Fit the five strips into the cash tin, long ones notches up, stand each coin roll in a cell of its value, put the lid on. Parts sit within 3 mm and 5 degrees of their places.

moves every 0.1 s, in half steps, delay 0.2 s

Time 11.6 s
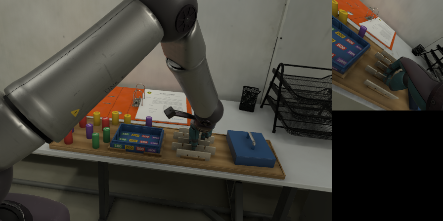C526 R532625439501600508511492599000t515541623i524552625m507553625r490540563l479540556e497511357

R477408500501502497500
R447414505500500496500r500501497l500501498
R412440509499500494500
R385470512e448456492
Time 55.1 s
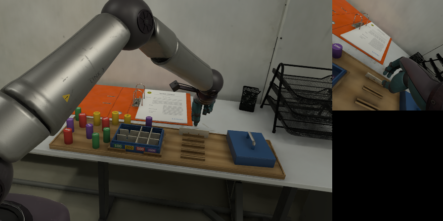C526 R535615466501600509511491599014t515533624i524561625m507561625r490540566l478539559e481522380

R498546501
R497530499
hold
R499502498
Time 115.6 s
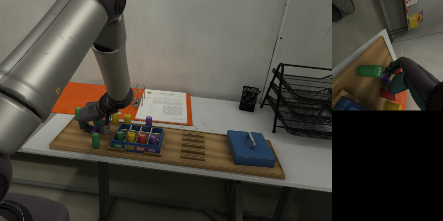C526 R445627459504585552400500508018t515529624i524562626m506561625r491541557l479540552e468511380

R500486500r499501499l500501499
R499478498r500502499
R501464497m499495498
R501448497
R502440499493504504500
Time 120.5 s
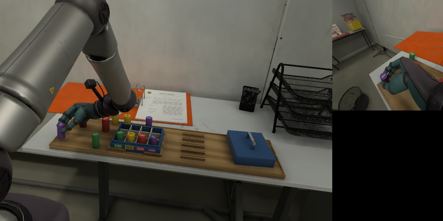C526 R423620446436567464452501588017t515530624i524562626m506560625r490543556l478542551e458518388

R501512497
R502512499e509512504
R500508500
hold
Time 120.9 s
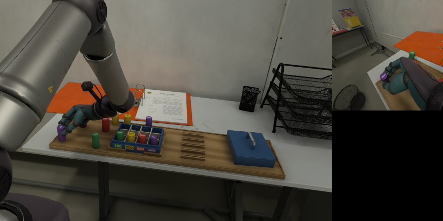C526 R423622446437569465452501588017t515530624i524562626m506560625r490543556l478542551e458519389

R501498497
hold
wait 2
Rt504519494i498488496m500494498
hold
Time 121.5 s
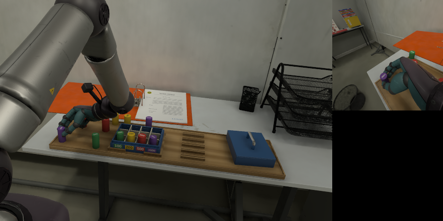C526 R423622446437569465452501588018t515529624i524563626m506561625r490543556l478542551e459519389

Rt502513496i498492497m500496498
Rt500503499i499498499m500499499
R499498498t500498500i500502500m500502500
Rt500496500i500503500m500504500
Rt500494500i500508500m500508500r500499501l500500501
Rt500492500i500509499m500509500r500498504l500499504
Rt500496500i500506499r500499503l501497504
Ri500502500r500498506l500499504
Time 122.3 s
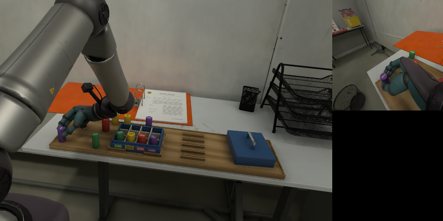C526 R423622446437569465452501588031t515523624i524570626m506568625r490542557l478541552e458519389

R501496497t500501500r500499504
R499482498502500496500i500499500r500500504l500500502
R499472498507498489500r500500503
R498468497514494477500l500500502
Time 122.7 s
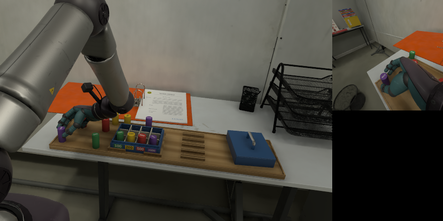C526 R423622446437570465452501588035t515522624i524572625m506571625r490541563l478540556e458518388

R497474495520492471500r500500502l500500502
R494476494522492468500r500500501
R492480495523492465500r500500501l501500501
R492480495525492464500l501500501
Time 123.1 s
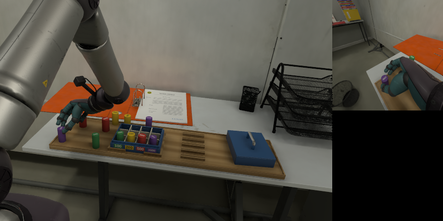C526 R423618445450581470449499586034t515522624i524571625m506571625r490541565l478540558e453510384

R494482494525490464500
R493480493523490465500
R493482493523490465500
R490482492523492465500
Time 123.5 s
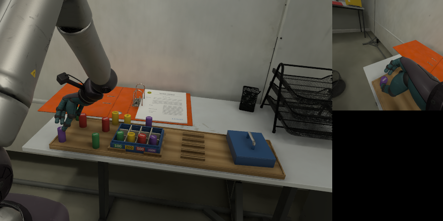C526 R423615445470593481444499583034t515522624i524571625m506571625r490540566l479540559e446501378

R490482492525492464500
R490482492525492464500
R493484493522492468500
hold
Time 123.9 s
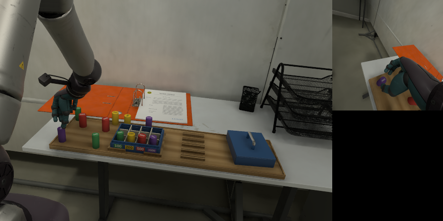C526 R422612445491599494440500580034t515522624i524571625m506571625r490540566l479540559e440494371

hold
hold
hold
hold
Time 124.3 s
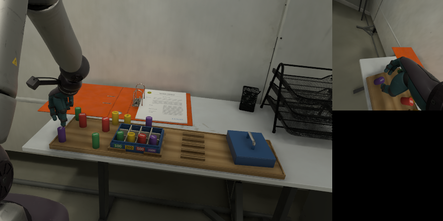C526 R422611444500600499438500578034t515522624i524571625m506571625r490540566l479540559e438492369

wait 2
R501518497502500499500
R501536497
R501548497
R502542499
R502528499
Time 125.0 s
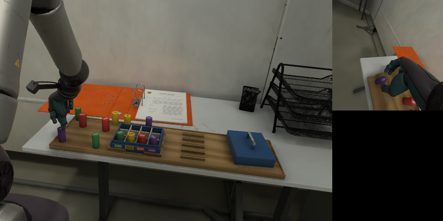C526 R422616444500600500438500578034t515522624i524571625m506571625r490540566l479540559e440494371

hold
hold
hold
Rt500504500i500496500m500496500
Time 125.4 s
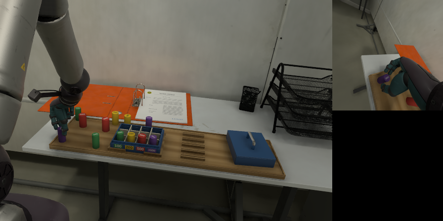C526 R422620444500600500438500578034t515522624i524571625m506571625r490540566l479540559e441496374

hold
Ri500496500m500496500
Rt500503500i500496500m500496500
Rt500503500i500496500m500496500
Rt500503500i500496500m500496500
Rt500503500i500496500m500496500
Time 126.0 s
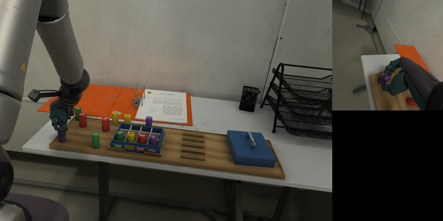C526 R422620444500600500438500578024t515527624i524566625m506566625r490540566l479540559e441497374

Rt500504500i500496500m500496500
Rt500499500i500498500m500501500
Rt500504499i499499499m500499499
Rt501509497i499497498m500497498r500500497l500500498
Rt501511497i499496498m500495498
R501494497t501508498i499496499m500496499r500500497l501500497
